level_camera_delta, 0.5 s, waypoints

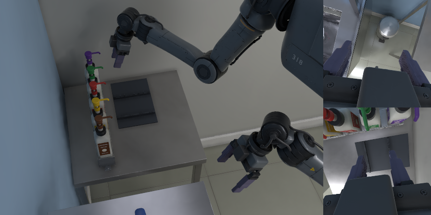R -178 1190 1197, -29 95 -7, -22 0 98, 46. L 202 1059 603, -47 87 -16, -31 0 95, 94. Base. Camera 2243, 0 78 62, 100 0 0

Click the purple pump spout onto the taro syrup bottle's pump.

done
